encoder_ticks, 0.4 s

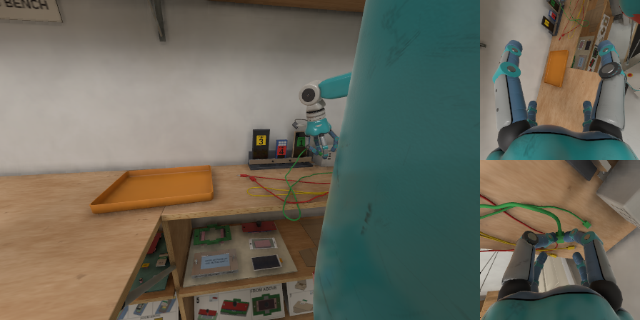R joints -40 85 28 91 75 -90 143, 181 -725 105, -24 -20 -95, -87 -39 30, 41, tips 0 -14 121, 15 0 121, 0 41 123, -41 0 123. L joints 73 45 -20 122 -77 76 -89, 343 41 443, 6 -83 -55, -100 -2 -9, 126, tips 0 73 123, 73 0 123, 0 -73 123, -73 0 123. Torso joints 467. Base. Head -57 20. Camera 126 -78 281, 51 -79 -34, -84 -54 0
1594,3013,2364,3085,2907,1023,3679,41,0,-14,121,15,0,121,0,41,123,-41,0,123,2875,2558,1819,3432,1171,2916,1034,126,0,73,123,73,0,123,0,-73,123,-73,0,123,467,0,0,2048,1396,2276

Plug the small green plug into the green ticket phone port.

1550,2926,2519,3192,2780,1023,3798,26,0,-4,116,0,0,113,0,41,123,-41,0,123,2867,2558,1817,3437,1166,2913,1033,126,0,73,123,73,0,123,0,-73,123,-73,0,123,471,0,0,2048,1396,2276
